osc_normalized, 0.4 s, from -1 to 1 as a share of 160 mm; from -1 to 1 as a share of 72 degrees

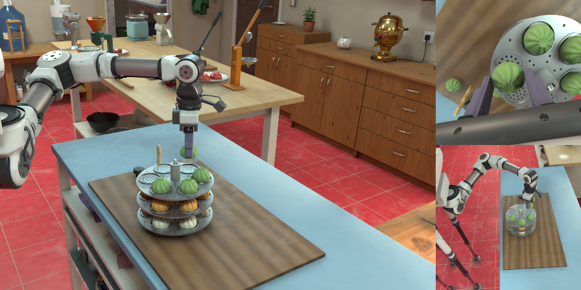R 718 -11 204, 0 -1 -100, -61 -80 1, 47. Base. Camera 68 -922 706, 58 71 -40, 78 -62 4

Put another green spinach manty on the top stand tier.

[-0.004, -0.008, -0.206, 0.000, 0.000, 0.000, 0.20, 0.000, 0.000, 0.000]
